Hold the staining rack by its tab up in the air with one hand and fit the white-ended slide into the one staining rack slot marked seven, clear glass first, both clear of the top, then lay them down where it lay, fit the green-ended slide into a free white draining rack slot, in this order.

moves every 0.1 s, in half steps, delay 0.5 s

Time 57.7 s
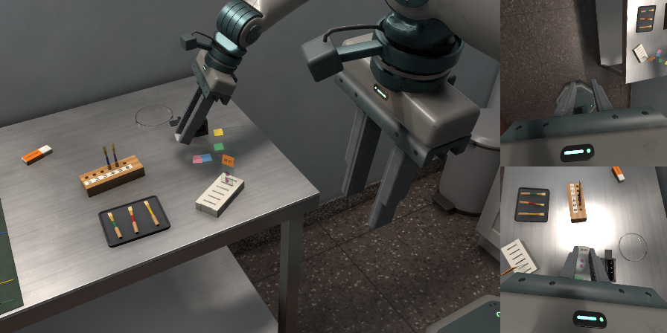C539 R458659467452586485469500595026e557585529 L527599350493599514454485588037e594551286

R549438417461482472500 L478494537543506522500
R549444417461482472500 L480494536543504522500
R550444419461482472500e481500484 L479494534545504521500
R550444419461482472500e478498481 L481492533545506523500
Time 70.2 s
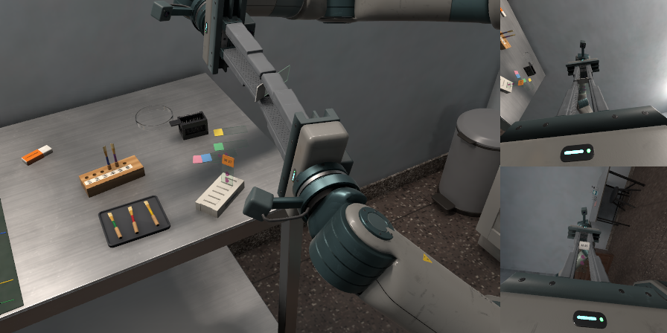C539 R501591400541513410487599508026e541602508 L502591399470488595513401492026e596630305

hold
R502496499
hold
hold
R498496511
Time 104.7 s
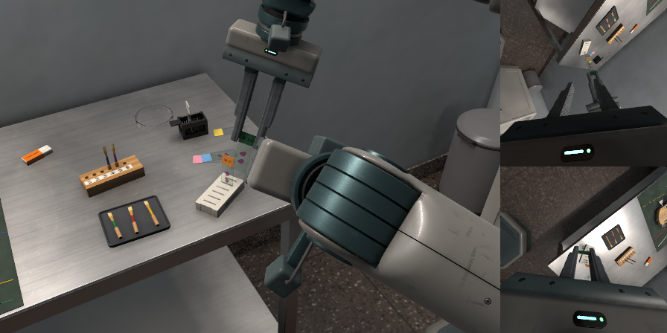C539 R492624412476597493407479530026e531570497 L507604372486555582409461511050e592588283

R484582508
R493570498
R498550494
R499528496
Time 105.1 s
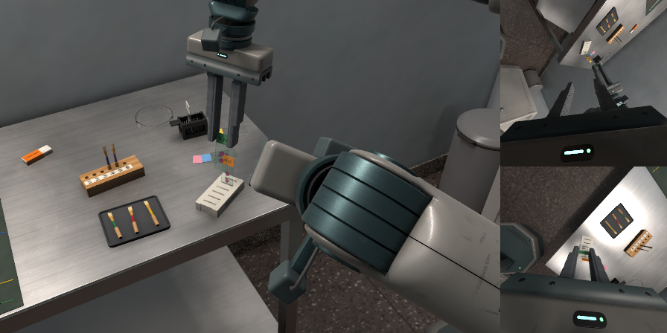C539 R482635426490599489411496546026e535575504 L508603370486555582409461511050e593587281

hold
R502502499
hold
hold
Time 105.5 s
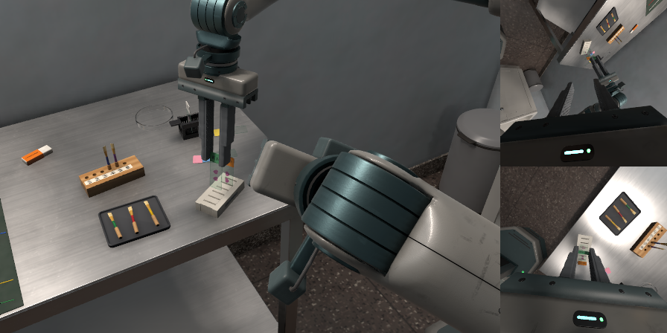C539 R479647428493599487413500550026e536580505 L508603369486555582409461511050e593587281

hold
hold
hold
hold
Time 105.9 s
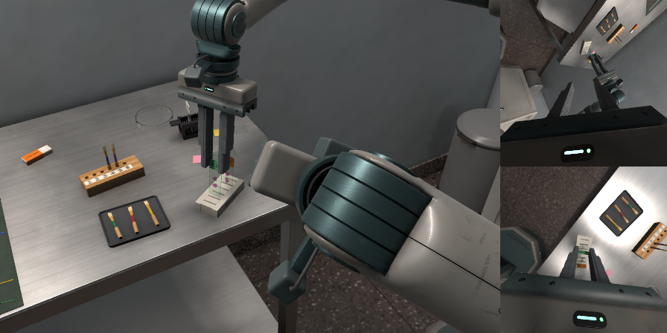C539 R479650428493599487413500550026e536581505 L508603369486555582409461511050e593587281

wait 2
R502500499
R500502500502500499500
R499506498
R499508498
R501508497
R501510497
R501510497
R501512497
R501512497
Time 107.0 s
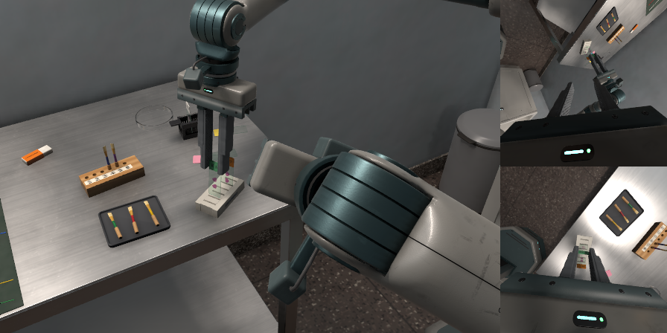C539 R478651428493599488413500550026e535582504 L508603369486555582409461511050e593587281

R501512497
hold
hold
hold
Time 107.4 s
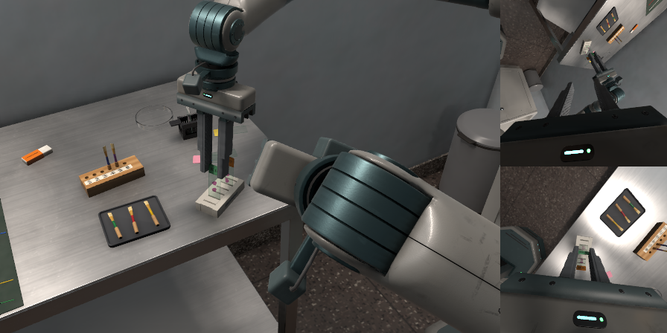C539 R478653428493599488413500550026e535582504 L508603369486555582409461511050e593587281

hold
R504498499501500502525
hold
hold
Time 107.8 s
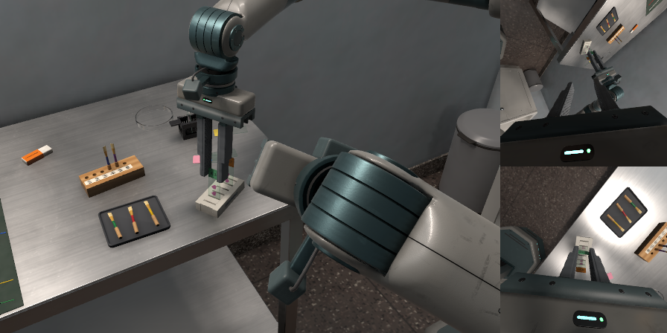C539 R478655427493599488413500550026e535583503 L508603369486555582409461511050e593587281

hold
hold
hold
R503494501
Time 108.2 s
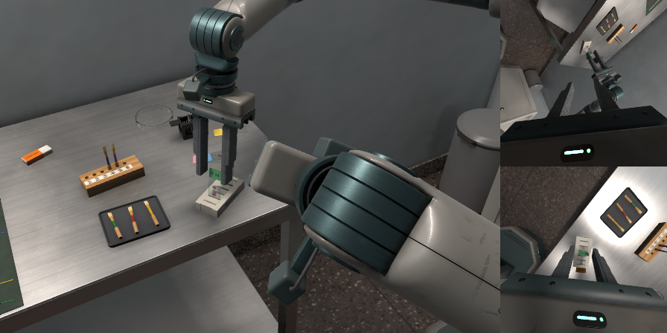C539 R478655427493599488413500550051e535583503 L508603369486555582409461511050e593587281

R505476502
R507452506e501482504
R507424512e503468507
R506402521
R507392529
R506390532
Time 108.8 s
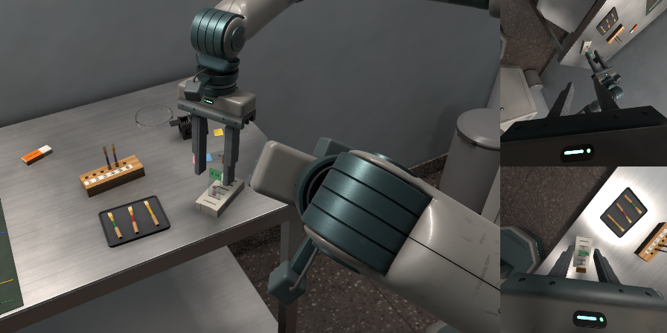C539 R478655427492599488413499550051e535583503 L508603369486555582409461511050e593587281

R506404532
R504422526
R503450518
hold
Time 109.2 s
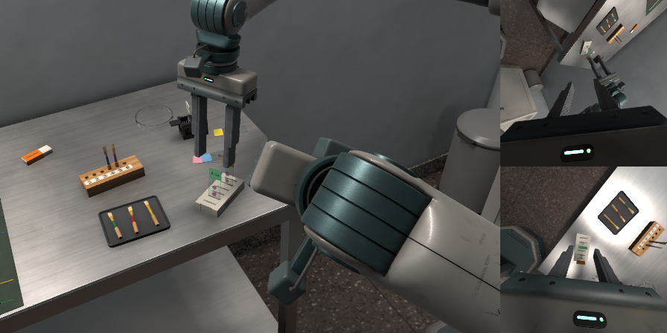C539 R479644430492599488413499550051e536579505 L508603369486555582409461511050e593587281

hold
hold
R504496499
hold
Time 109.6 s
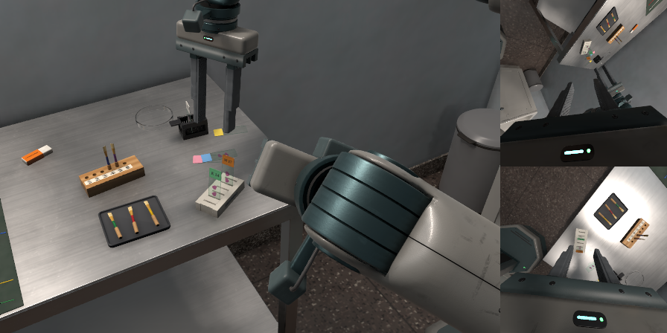C539 R479630434492599488413499550051e538575508 L508603369486555582409461511050e593587281

hold
hold
hold
hold
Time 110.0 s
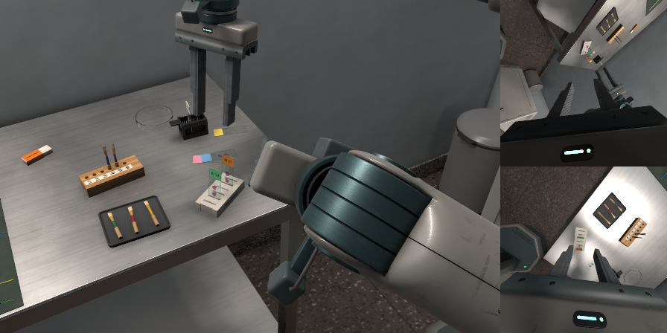C539 R479628435492599488413499550051e538574508 L508603369486555582409461511050e593587281

hold
hold
hold
hold
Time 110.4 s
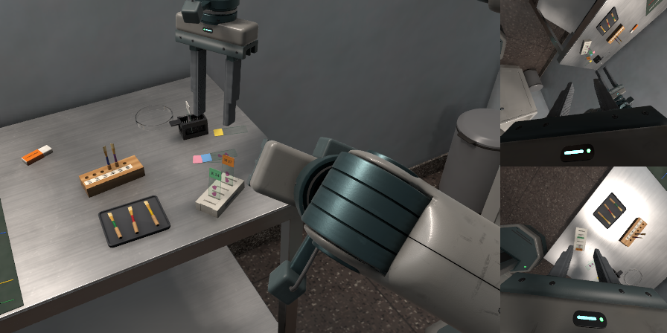C539 R479628435492599488413499550051e538574508 L508603370486555582409461511050e593587281

hold
hold
hold
hold
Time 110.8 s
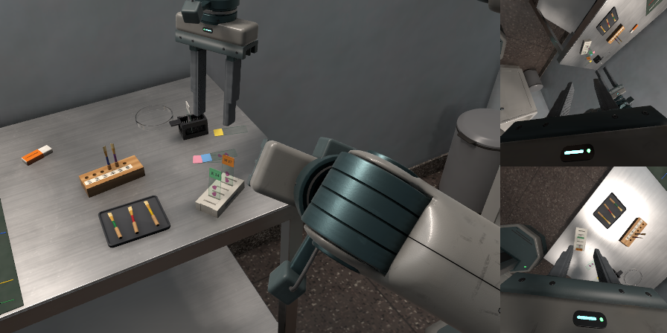C539 R479628435492599488413499550051e538574508 L508603370486555582409461511050e593587281

done
